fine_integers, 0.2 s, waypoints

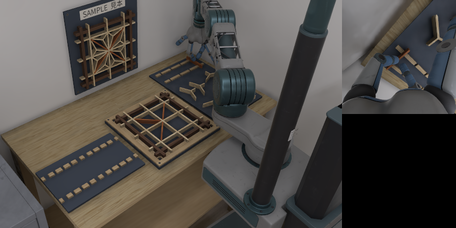R 693 -246 853, 2 0 -100, -10 99 0, 8, tips 0 -14 157, 129 0 133, 0 14 158, -121 0 140. Base. Camera -408 785 1759, 59 -49 -64, -60 -80 5
69262,-24632,85264,-1609,31157,-24,844,0,-1358,15704,12887,0,13320,0,1386,15761,-12054,0,14027,0,0,0

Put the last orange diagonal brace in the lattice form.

69120,-24600,84902,-1601,31098,-2,829,0,-1352,15705,12841,0,13274,0,1417,15753,-12058,0,14022,8,0,-3
